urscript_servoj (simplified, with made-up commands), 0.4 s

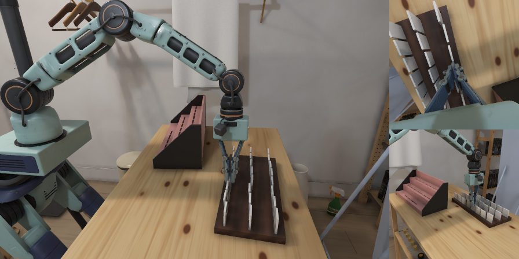R joints -13 53 -19 72 11 57 90, 645 -7 66, 1 -11 -99, -100 7 -2, 4. Torso joints 334. Base. Camera 647 -647 482, -15 91 -38, 99 15 -3
servoj([-0.2342, 0.9167, -0.3395, 1.2650, 0.1897, 0.9888, 1.5627])
rq_move(248)
set_torso([0.334])
set_base([0.000, 0.000, 0.0000])

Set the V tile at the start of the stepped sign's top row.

servoj([-0.2458, 0.8865, -0.3419, 1.3262, 0.1857, 0.9706, 1.5598])
rq_move(255)
set_base([0.000, 0.000, -0.0001])
